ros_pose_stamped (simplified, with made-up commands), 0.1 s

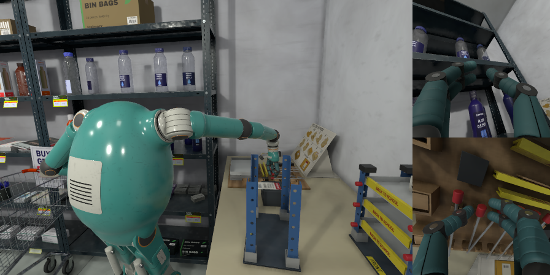R 623 -462 41, 13 -2 -99, 75 66 8, 21, tips 0 -20 146, 12 19 147, -12 17 146. L 287 250 321, 50 -26 83, -5 -96 -27, 15, tips 0 17 145, 12 -15 146, -12 -15 146. Base. Camera -653 -727 539, 86 47 -21, 47 -88 -3
right_pose: {position: {x: 0.6227, y: -0.4620, z: 0.0409}, orientation: {x: 0.413, y: 0.908, z: 0.016, w: 0.064}}
right_gripper: {position: 0.0213}
right_thumb: {thumb_x: 0.0000, thumb_y: -0.0202, thumb_z: 0.1456}
right_index: {index_x: 0.0115, index_y: 0.0194, index_z: 0.1470}
right_middle: {middle_x: -0.0115, middle_y: 0.0170, middle_z: 0.1458}
left_pose: {position: {x: 0.2867, y: 0.2498, z: 0.3214}, orientation: {x: -0.259, y: 0.139, z: -0.956, w: 0.012}}
left_gripper: {position: 0.0152}
left_thumb: {thumb_x: 0.0000, thumb_y: 0.0168, thumb_z: 0.1452}
left_index: {index_x: 0.0115, index_y: -0.0155, index_z: 0.1463}
left_middle: {middle_x: -0.0115, middle_y: -0.0155, middle_z: 0.1463}
base: {forward: 0.0000, left: 0.0000, turn_left: 0.000}

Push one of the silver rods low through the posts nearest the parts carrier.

right_pose: {position: {x: 0.6227, y: -0.4619, z: 0.0399}, orientation: {x: 0.413, y: 0.909, z: 0.016, w: 0.063}}
right_gripper: {position: 0.0167}
right_thumb: {thumb_x: 0.0000, thumb_y: -0.0205, thumb_z: 0.1454}
right_index: {index_x: 0.0115, index_y: 0.0135, index_z: 0.1470}
right_middle: {middle_x: -0.0115, middle_y: 0.0142, middle_z: 0.1470}
left_pose: {position: {x: 0.2870, y: 0.2497, z: 0.3215}, orientation: {x: -0.259, y: 0.139, z: -0.956, w: 0.012}}
left_gripper: {position: 0.0154}
left_thumb: {thumb_x: 0.0000, thumb_y: 0.0167, thumb_z: 0.1452}
left_index: {index_x: 0.0115, index_y: -0.0158, index_z: 0.1464}
left_middle: {middle_x: -0.0115, middle_y: -0.0158, middle_z: 0.1464}
base: {forward: -0.0001, left: 0.0002, turn_left: 0.000}
